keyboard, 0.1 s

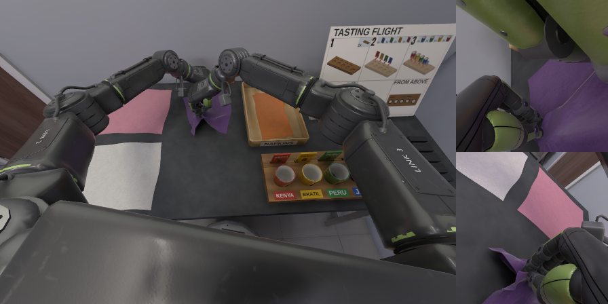R -87 468 427, 1 100 9, -100 0 5, 0, tips 14 55 118, 21 59 126, 3 57 125, -13 54 123, -28 54 109. L -98 520 597, -4 95 30, -95 6 -32, 0, tips 15 -45 125, 23 -53 127, 7 -50 126, -13 -47 121, -28 -49 109. Base. Head 10 60. Camera 538, 0 87 50, 100 0 0

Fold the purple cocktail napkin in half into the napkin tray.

L> r1
